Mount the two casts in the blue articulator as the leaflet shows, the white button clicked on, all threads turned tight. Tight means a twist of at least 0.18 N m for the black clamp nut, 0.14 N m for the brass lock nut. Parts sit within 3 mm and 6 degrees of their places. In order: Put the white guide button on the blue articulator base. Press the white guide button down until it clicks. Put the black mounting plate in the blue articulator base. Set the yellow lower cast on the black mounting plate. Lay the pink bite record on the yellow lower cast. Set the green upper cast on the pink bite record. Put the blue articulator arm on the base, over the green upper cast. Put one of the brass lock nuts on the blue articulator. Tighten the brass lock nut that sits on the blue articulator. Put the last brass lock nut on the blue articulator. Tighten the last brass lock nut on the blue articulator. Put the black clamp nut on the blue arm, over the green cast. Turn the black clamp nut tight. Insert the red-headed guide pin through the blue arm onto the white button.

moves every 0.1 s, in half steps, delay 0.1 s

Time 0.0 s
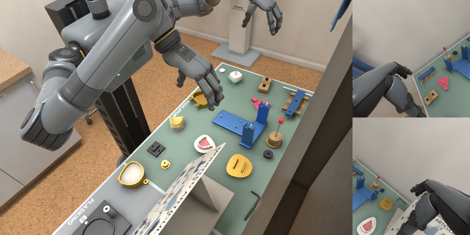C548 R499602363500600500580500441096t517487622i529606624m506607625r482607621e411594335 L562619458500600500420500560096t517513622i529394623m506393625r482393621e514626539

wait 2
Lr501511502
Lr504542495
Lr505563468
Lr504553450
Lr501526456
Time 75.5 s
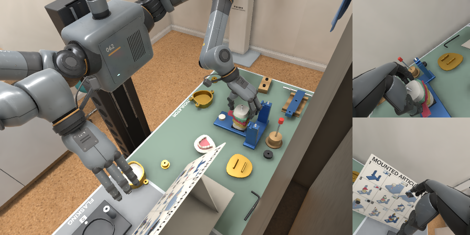C548 R448613316500600500569500428096t517487622i529606623m506607625r482607621e349563367 L538666398500600499418501557064t517496624i527415625m506415625r487459559e530580495

L500474500t500494500i500505500m500505500r500501506e495482507
L500450500t500495500i500505500m500505500e489472512
L500428500t500495500i500503500m500502500e486464518
L508420503m500503500e483460524
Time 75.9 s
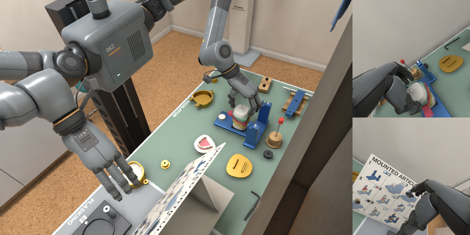C548 R449613316500600500569500427096t517487622i529606623m506607625r482607621e349563367 L539661398500600499418501557056t517490624i527418625m506418625r487460566e529576496

L534434516t501484498i499508499m500508498r500500498
L562456528t500499500i500501500m500501500r500499500
L590478538500502498500i500499500m500498500r500500501
L607496544r500500501
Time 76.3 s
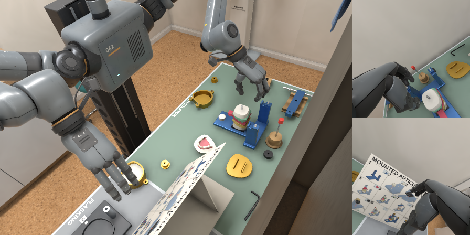C548 R448613316500600500569500428096t517487622i529606623m506607625r482607621e349563367 L545647401501600499418501557040t517480623i526424624m506424624r487460566e526571503

L611510545i500498500e498512529
L609518544500502500500e500510518
L605528544500502498500e504516512
L605540544e508522501
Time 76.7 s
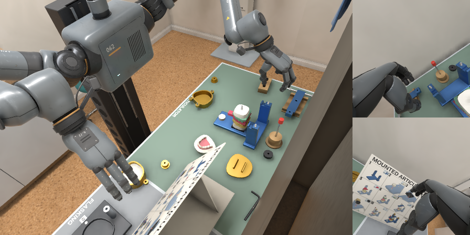C548 R449613316500600500569500428096t517487622i529606623m506607625r482607621e349563367 L569648410501600498419502559050t517486624i527420624m506420624r487460567e526573510

L600548541500502498500
L594558540
L581570533
L564574526
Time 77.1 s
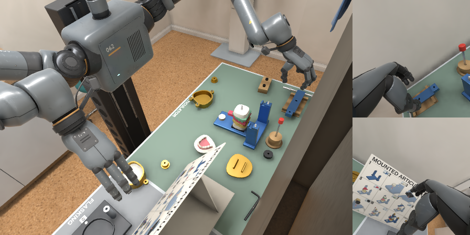C548 R449613316500600500569500428096t517487622i529606623m506607625r482607621e349563367 L592658420502600498420502560050t517487624i527420624m506420624r487460567e528579509

L536566515
L513550504e506522487
L500528500e503508492
hold
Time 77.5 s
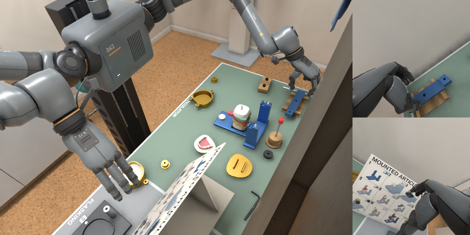C548 R449613316500600500569500427096t517487622i529606623m506607625r482607621e349563367 L601672424502600498420503560050t517487624i527420624m506420624r487460567e531586505

hold
L500500500
hold
hold
L500518500
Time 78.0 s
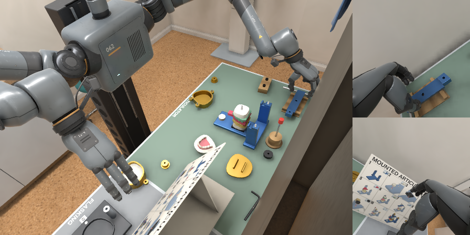C548 R449613316500600500569500428096t517487622i529606623m506607625r482607621e349563367 L601673424502600498420503560050t517487624i527420624m506420624r487460567e531587504

L502534502
L502542502
L502540500
L500532500
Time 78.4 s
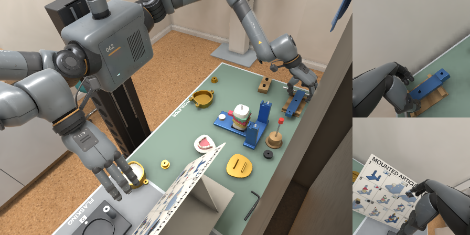C548 R448613316500600500569500428096t517487622i529606623m506607625r482607621e349563367 L601681424502600499420503560050t517487624i527420624m506420624r487460567e532590503

L500520500
L500510500
hold
hold
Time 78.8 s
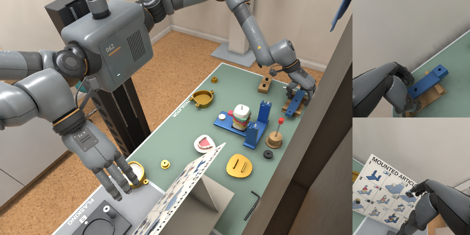C548 R448613316500600500569500428096t517487622i529606623m506607625r482607621e349563367 L601685424502600498420503560050t517487624i527420624m506420624r487460567e533594502

Lt500496500i500503500m500502500
L500502502t500491500i499508500m500508500
Lt500487500i499512500m500512500
Lt500489500i499512500m500512500
Lt500501500i500504500m500505500
Lt501498499i500499500m500499500r500500499
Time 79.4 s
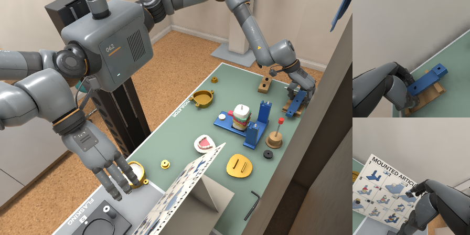C548 R448613316500600500569500428096t517487622i529606623m506607625r482607621e349563367 L602685424502600498420503560029t517476624i526431625m506430625r487460567e533594502

Lt501489497i500501499m500501498r500500497
Lt502482495i500506498m500505497
Lr500500497
Lt501484496i499511497m500510497r500500497
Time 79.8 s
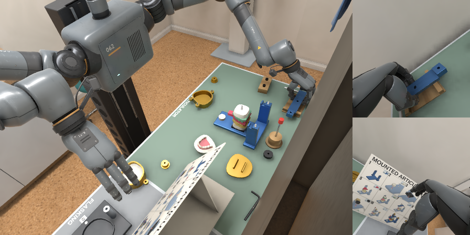C548 R449613316500600500569500428096t517487622i529606623m506607625r482607621e349563367 L602685424502600498420503560027t517474623i526430624m506430624r487460564e533594502

Lr500500497
Lr500500497
Lt501483496i499510498r500500497
hold
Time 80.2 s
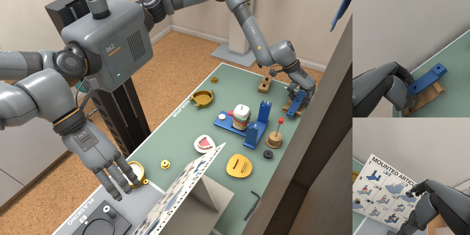C548 R449613316500600500569500428096t517487622i529606623m506607625r482607621e349563367 L602685424502600498420503560027t517475623i525431624m506431624r487460560e533594502

Li499509498m500508498r500499497
L498498500
hold
L500498500r500499499
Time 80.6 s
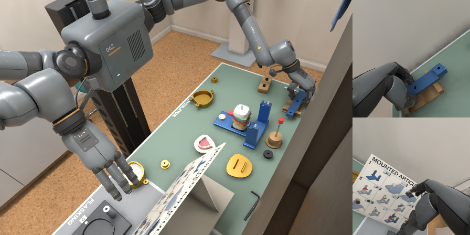C548 R449613316500600500569500428096t517487622i529606623m506607625r482607621e349563367 L601685424502600498420503560027t516475623i525432624m506431624r487459557e533594502

hold
hold
L500474500
L498448500500502500500
L494422497500510500500e489448512
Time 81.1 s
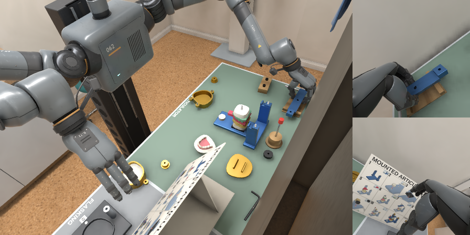C548 R449613316500600500569500428096t517487622i529606623m506607625r482607621e349563367 L602681424502600498420503560027t516475623i525432624m506431624r487458557e532593503

L487406496500518500500e486440514
L472402490500530500500e483444521
L457414484500540500500
L448422477500546500500
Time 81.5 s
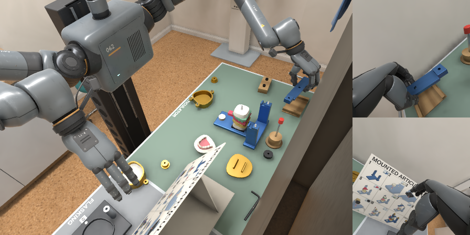C548 R448613316500600500569500427096t517487622i529606623m506607625r482607621e349563367 L597662422502600498432503573027t516475623i525432624m506431624r487458557e530581506

L444432475500548502500
L438442472500552502500
L433454471500552502500
L427468468500552502500
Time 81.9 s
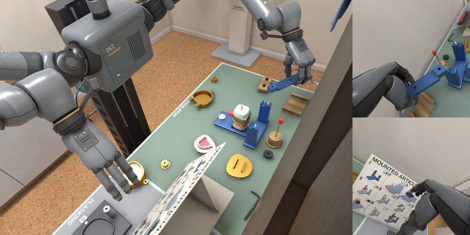C548 R449613316500600500569500428096t517487622i529606623m506607625r482607621e349563367 L585649417502600497463504593027t516475623i525432624m506431624r487458557e527578511

L423480466500552500500
L423490466500552500500e506506487
L423494466500552502500t503483495r500499500e507504479
L420494464500552502500
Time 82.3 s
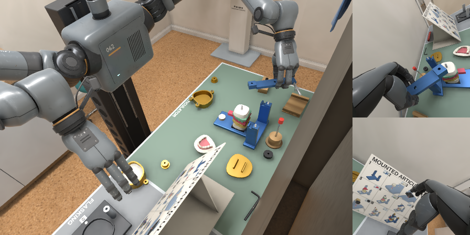C548 R449613316500600500569500428096t517487622i529606623m506607625r482607621e349563367 L568645409501600496501504600027t516475623i525432624m506431624r487458557e528579511

L418496463500550502500
L416498463500548502500
L417504465500546502500
L431520471500536500500e508510469
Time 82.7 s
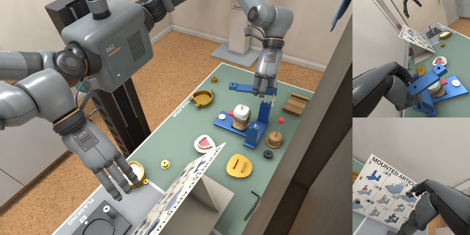C548 R449613316500600500569500428096t517487622i529606623m506607625r482607621e349563367 L550644401499600496538504592027t517475623i525432624m506431624r486457556e530581505

L449536479500528500500e508512469
L472540488500518502500
L491536495500508502500
L500526500500502500500
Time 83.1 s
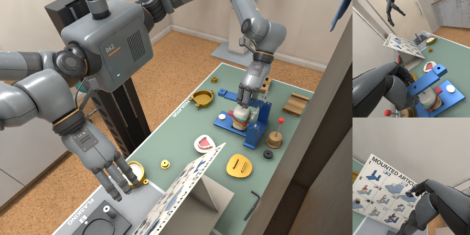C548 R448613316500600500569500427096t517487622i529606623m506607625r482607621e349563367 L541652397498600497555504584027t517475623i525432624m506431624r486457557e531584499

L500514502
L498506502
hold
hold
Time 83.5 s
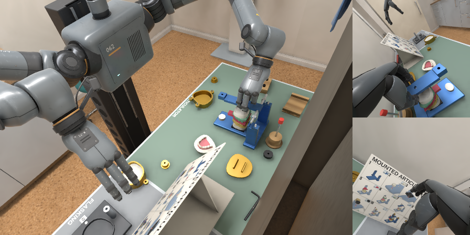C548 R448613316500600500569500428096t517487622i529606623m506607625r482607621e349563367 L541655397498600497555503584027t517475623i525432624m506431624r486457557e532586499

hold
L500502498503500504500
L499508496503502506500
L497516496
L500522500
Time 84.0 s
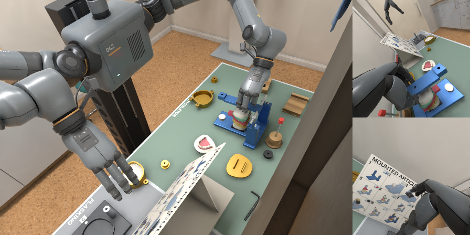C548 R449613316500600500569500428096t517487622i529606623m506607625r482607621e349563367 L541656397496600498555504583027t517475623i525432624m506431624r486457557e532587497

L500526502
L500524502
L500514500
hold
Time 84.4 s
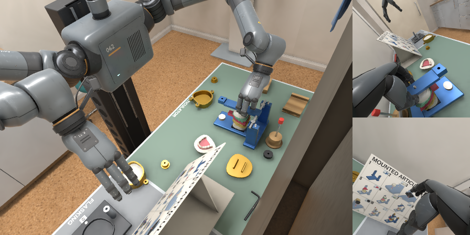C548 R449613316500600500569500428096t517487622i529606623m506607625r482607621e349563367 L541661397496600498555504583027t517475623i525432624m506431624r486457557e533590496

L498504500
Lt501483496
hold
hold
Lt500491498i500505499m500504499
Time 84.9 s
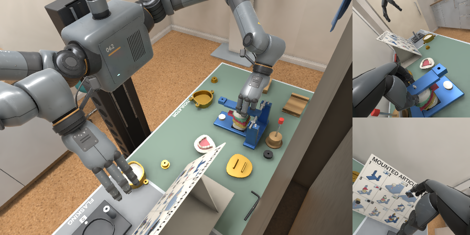C548 R448613316500600500569500428096t517487622i529606623m506607625r482607621e349563367 L541661397496600498555504583027t517475623i525432624m506431624r486457557e533590496

L500502500t501500500i500499500m500501500
L500500500t500501500m500499500
Lt500502500i500498500m500498500
Lt500502500i500498500m500497500
